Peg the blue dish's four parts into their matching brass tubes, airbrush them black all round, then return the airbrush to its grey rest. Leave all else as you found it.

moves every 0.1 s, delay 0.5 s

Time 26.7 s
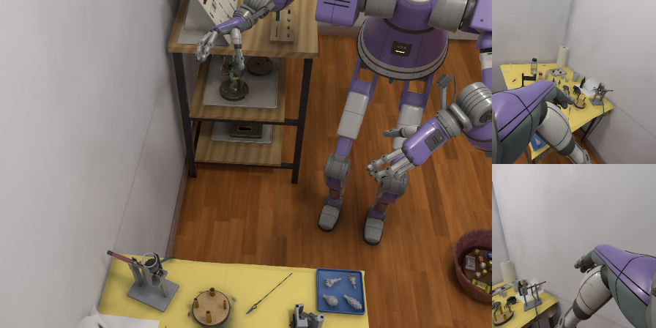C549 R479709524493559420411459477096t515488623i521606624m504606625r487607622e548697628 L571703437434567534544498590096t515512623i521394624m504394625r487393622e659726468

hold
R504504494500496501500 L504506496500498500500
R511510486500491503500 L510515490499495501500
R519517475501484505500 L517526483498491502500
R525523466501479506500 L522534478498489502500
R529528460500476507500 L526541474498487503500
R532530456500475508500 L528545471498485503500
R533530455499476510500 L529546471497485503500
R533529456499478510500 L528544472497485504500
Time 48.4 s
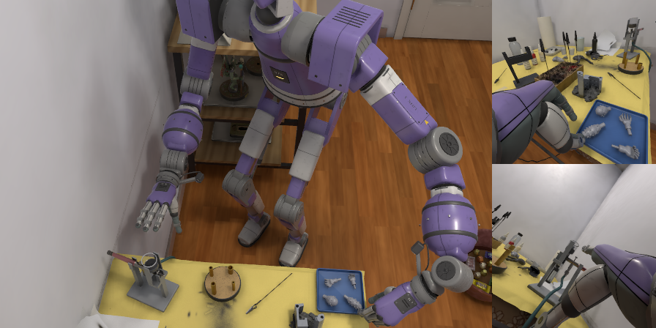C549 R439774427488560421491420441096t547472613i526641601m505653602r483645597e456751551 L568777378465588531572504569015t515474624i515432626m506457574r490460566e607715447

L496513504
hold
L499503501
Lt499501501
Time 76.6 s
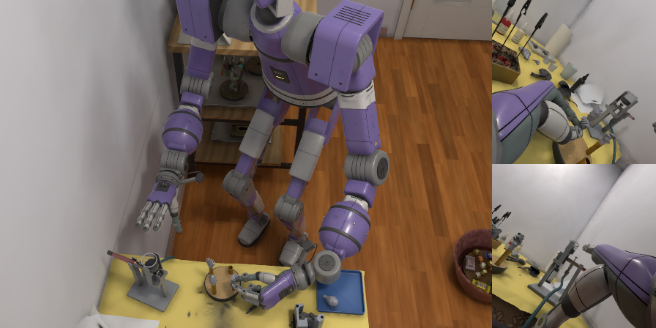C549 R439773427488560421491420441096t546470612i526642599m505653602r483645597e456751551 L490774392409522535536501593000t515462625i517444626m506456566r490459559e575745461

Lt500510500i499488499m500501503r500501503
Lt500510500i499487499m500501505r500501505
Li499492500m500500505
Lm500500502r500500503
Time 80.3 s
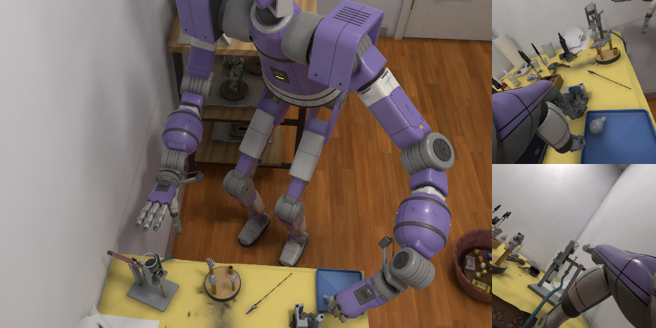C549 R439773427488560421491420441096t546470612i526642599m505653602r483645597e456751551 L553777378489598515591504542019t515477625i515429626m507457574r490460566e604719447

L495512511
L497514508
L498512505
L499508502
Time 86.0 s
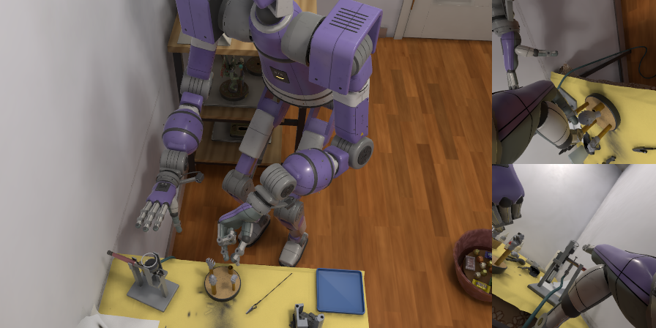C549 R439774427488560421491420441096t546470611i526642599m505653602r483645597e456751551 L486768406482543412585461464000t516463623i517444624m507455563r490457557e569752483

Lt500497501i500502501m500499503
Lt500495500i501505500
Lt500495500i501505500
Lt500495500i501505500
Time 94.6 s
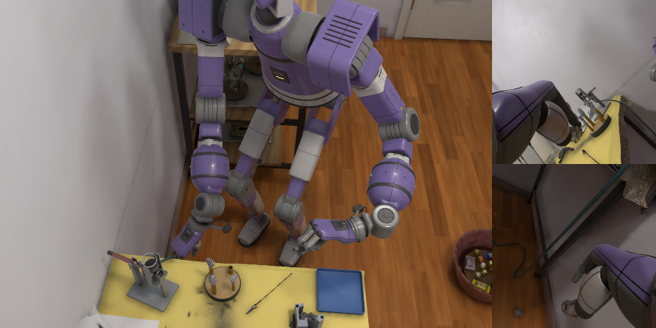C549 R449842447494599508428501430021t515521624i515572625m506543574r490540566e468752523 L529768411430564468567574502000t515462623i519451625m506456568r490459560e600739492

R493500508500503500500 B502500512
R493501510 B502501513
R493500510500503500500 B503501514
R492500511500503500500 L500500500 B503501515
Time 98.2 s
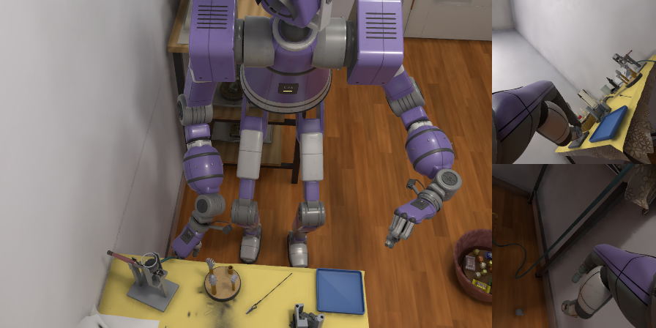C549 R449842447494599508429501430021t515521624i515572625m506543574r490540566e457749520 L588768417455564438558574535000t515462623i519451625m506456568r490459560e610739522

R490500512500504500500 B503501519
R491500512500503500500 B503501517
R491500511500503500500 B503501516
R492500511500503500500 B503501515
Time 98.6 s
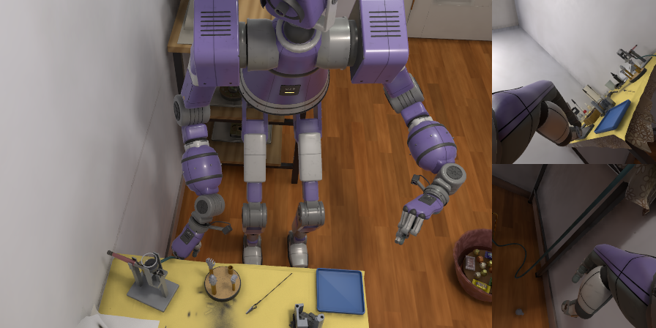C549 R449842446494599508429502430021t515521624i515572625m506543574r490540566e455747517 L595768419459564435555574539000t515462623i519451625m506456568r490459560e610739526

R493500510500503500500 B502501515
R493500509500503501500 B502501514
R493500508 B502501512
R494501508500502500500 B502501510
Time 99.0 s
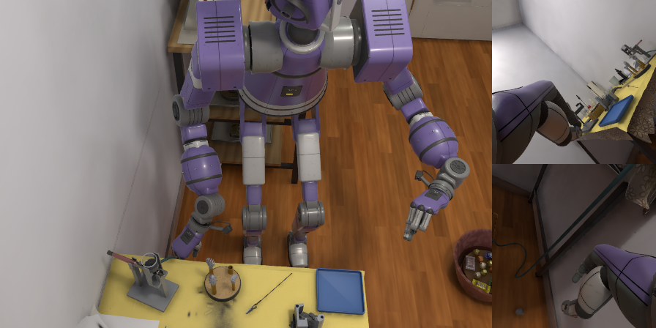C549 R449842446494599508429502430021t515521624i515572625m506543574r490540566e454746516 L600768422463564433553574541000t515462623i519451625m506456568r490459560e610739529

R495500506500502500500 B502500509
R496500506 B501500508
R497500505500501500500 B501500507
R497500504500501500500 B501501505
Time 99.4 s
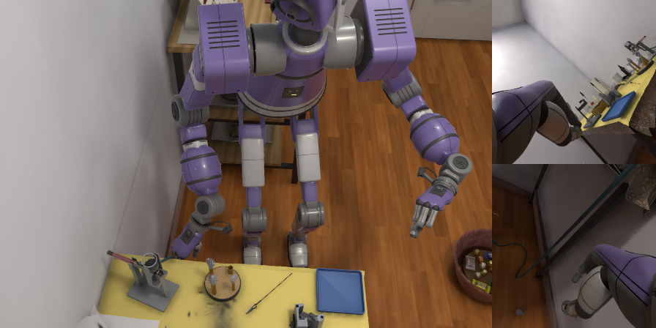C549 R449842446494599508429502430021t515521624i515572625m506543574r490540566e454744514 L604768424466564432552574543000t515462623i519451625m506456568r490459560e610739532

R498500502 B501501504
R499500501 Li500498500
B500500502
hold
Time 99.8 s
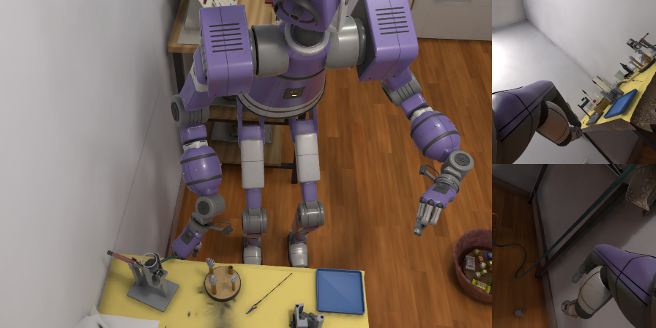C549 R449842446493599508429501430021t515521624i515572625m506543574r490540566e454744513 L608768426468564430550574545000t515462623i519451625m506456568r490459560e610739533

hold
R500500500
hold
hold
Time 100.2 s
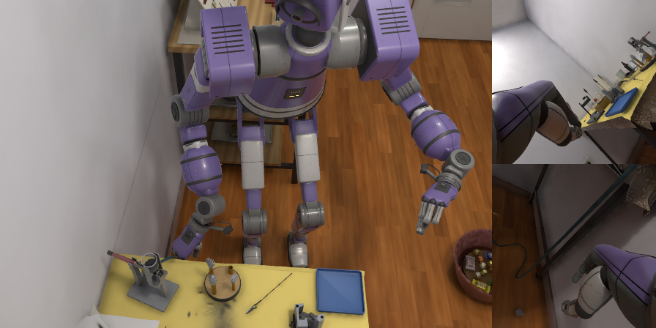C549 R450842446493599508429501430021t515521624i515572625m506543574r490540566e454743513 L609768426469564430550574546000t515462623i519451625m506456568r490459560e610739534

hold
R500503500 L500503500e496505499
R500507501e500506500 L500507500e492511498
R500511501e500510500 L500511500e491516497
R500514501e500513500 L500514500e492518497
R500518500e501517499 L500519500e492522497
R500522501e501520498 L500522500e492524496
R500525501e502521497 L500525500501500500500t500497499e492525496
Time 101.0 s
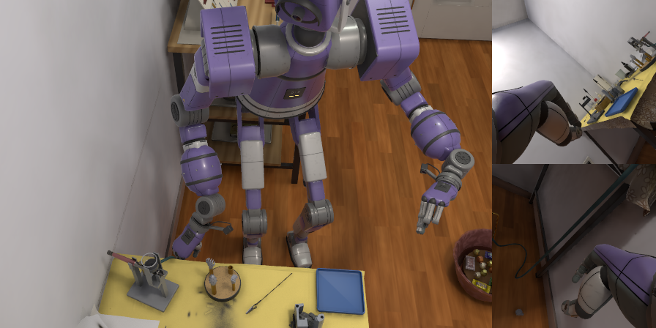C549 R450843446493599508429501429021t515521624i515572625m506543574r490540566e454743513 L609768427469564430550574546000t515462623i519451625m506456568r490459560e609740534

R500528500501500500500e504522495 L500528500e492525495
R500525499e503522496 L500526500e493524496
R500523500e502521497 L500524500e495523497
R500522501e500520499 L500522500e496522497
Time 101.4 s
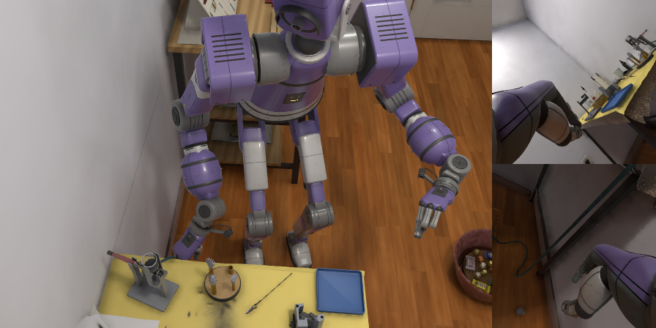C549 R450849447493599508429501430021t515521624i515572625m506543574r490540566e454749513 L609774427469564430550574546000t515462623i519451625m506456568r490459560e606747533

R500522500e501520498 L500522500e496522498
R500521499e500520499 L500521500e497522498
R500521500e500520499 L500522500e497522498
R500522500e501520498 L500522500e497522497
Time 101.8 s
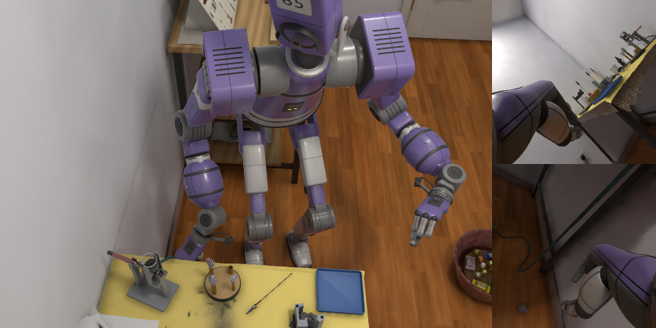C549 R450859447493599509429502430021t515521624i515572625m506543574r490540566e456758511 L609785427469565431549573547000t515462623i519451625m506456568r490459560e602757531

R500523500e501521498 L500523500e497522498
R500521500e500520499 L500521500e498522498
R500521500e500520499 L500521500e497522498
R499523500e500521499 L500522500e497523498
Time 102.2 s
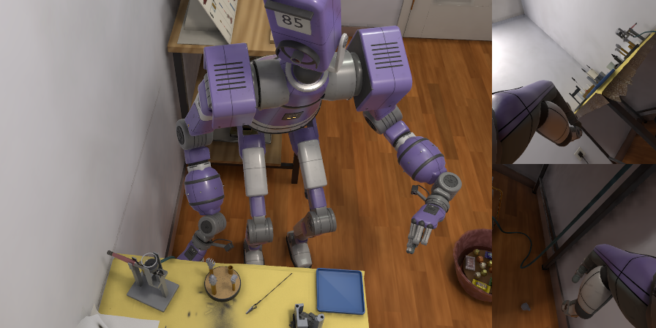C549 R450869447493599509429502430021t515521624i515572625m506543574r490540566e456766510 L609794427469565431550573546000t515462623i519451625m506456568r490459560e601766530

R500522500e500521499 L500521499e498523498
R500522500e500521499 L500523500e498523498
R500522500e500521499 L500523500e497523498
R500523500e500521498 L500523500e497523498
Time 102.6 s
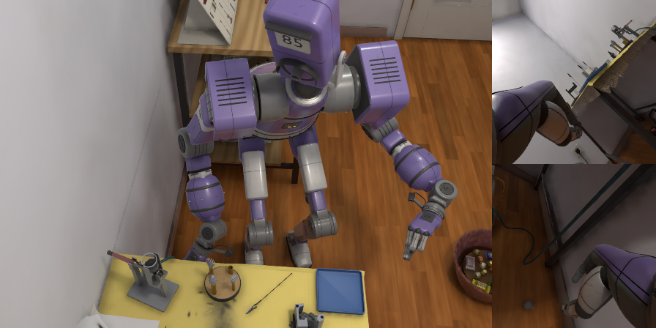C549 R450878447493599509429502430021t515521624i515572625m506543574r490540566e456774510 L609803427469565431550573546000t515462623i519451625m506456568r490459560e600775529

R500522500e500521499 L500521499e497523498
R500522500e500521499 L500522500e497523498
R500521499e500521499 L500521500e498523498
R500522500e500521499 L500522500e498523498
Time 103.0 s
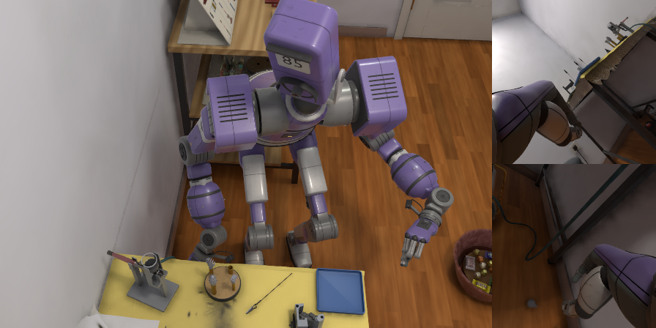C549 R450886447493599509429502430021t515521624i515572625m506543574r490540566e456783509 L609811427469565431550573546000t515462623i519451625m506456568r490459560e599785528

R500522500e500521499 L500522499e498523498
R500521500e500520499 L500521499t500496499e497523498
R500521499e500521498 L500521500e497523498
R500522499e500520498 L500521500e497523498
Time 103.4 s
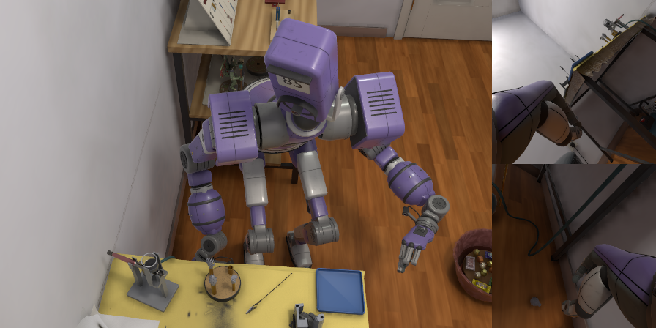C549 R449896447493599509429502430021t515521624i515572625m506543574r490540566e456792509 L609822427469565431550573546000t515462623i519451625m506456568r490459560e597794527

R500521499e500520498 L500521500e497522497
R500520499e500519498 L500520500i500498500e497521497
R500520499499500500500e501519498 L500520500i500498500e497521497
R500521499e501519497 L500521500i500498500e497521497
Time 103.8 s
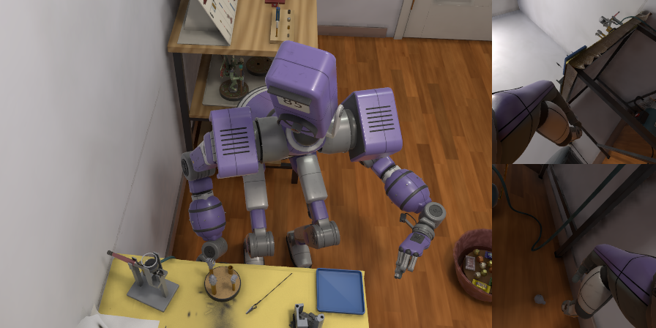C549 R449905447493599509429502430021t515521624i515572625m506543574r490540566e456800508 L609831427469565431550573546000t515462623i519451625m506456568r490459560e596804527

R501521500e501519497 L500521499499500500500i500498500e496520496
R501519500e501517497 L500518500i500498500e496518496
R500516500e501515498 L500515500i500498500e497516497
R500513499e501512499 L500513500e497513498
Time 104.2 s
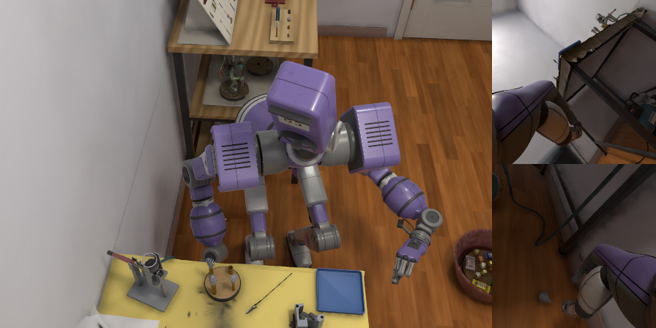C549 R450914446493599509429502430021t515521624i515572625m506543574r490540566e456809507 L609839427469565431550573546000t515462623i519450625m506456568r490459560e595813526

R500509500e501508499 L500509500e497509498
R500505500 L500505501e497505498
hold
L500501500
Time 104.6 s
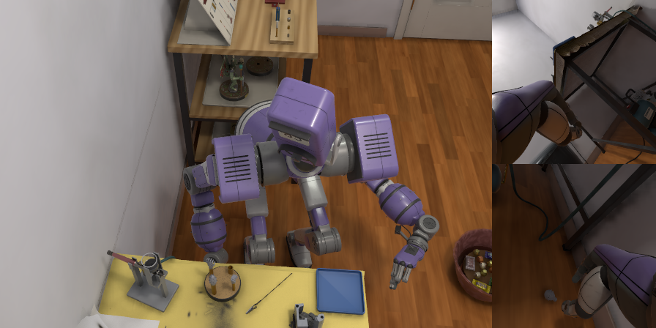C549 R450922446493599508429501430021t515521624i515572625m506543574r490540566e456816506 L609847427469564430550574546000t515462623i519450625m506456568r490459560e594821524

hold
hold
R496511499500499500500
R491523497500498500500
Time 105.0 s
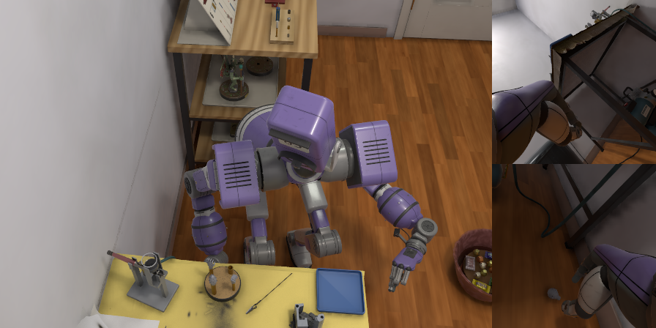C549 R450926446493599508429501430021t515521624i515572625m506543574r490540566e457820506 L609851427469564430550574546000t515462623i519450625m506456568r490459560e592825523

R488533495500497500500
R487535494500497500500
R488532495500497499500
R491523497
R495513498500499500500
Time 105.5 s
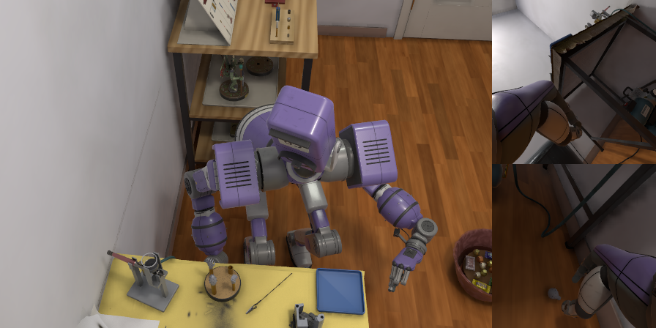C549 R449927446493599508429501429021t515521624i515572625m506543574r490540566e457820505 L609851427469564430550574546000t515462623i519450625m506456568r490459560e592825523

hold
hold
hold
hold
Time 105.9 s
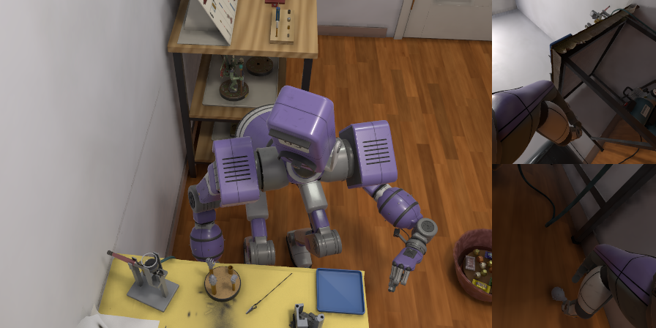C549 R444941444493599508432501426021t515521624i515572625m506543574r490540566e460827494 L609851427469564430550574546000t515462623i519450625m506456568r490459560e592825523

R501502499
R502504498
R503505498
R503505499 Li500499500
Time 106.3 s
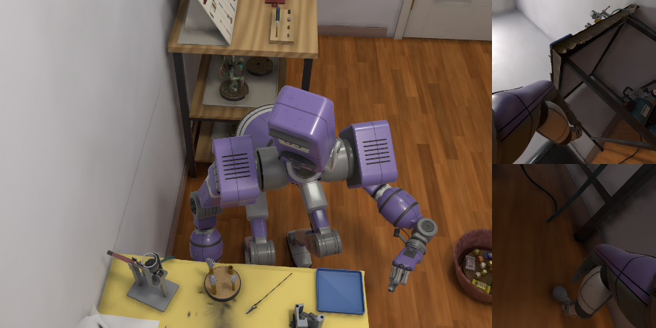C549 R443944443493599508433501426021t515521624i515572625m506543574r490540566e462829491 L609851427469564430550574546000t515462623i519450625m506456568r490459560e592825523

R503505498
R502506498
R501506499
R500506499
R500505500
